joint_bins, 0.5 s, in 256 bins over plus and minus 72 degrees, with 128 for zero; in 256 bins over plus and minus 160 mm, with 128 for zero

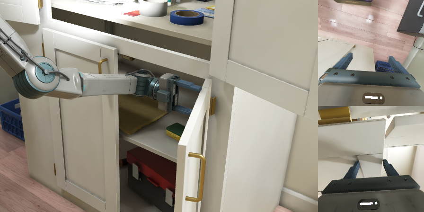R joints 17 34 53 -60 -75 14, 494 -808 874, -9 -100 -1, 0 -1 100, 72. L joints 21 0 76 0 -97 0, 599 240 737, 0 0 -100, 0 100 0, 110. Torso joints 798. Camera -563 -1242 1406, 80 42 -44, 48 -88 3

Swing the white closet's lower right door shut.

133 126 123 126 122 129 194 128 128 128 128 128 128 255 128
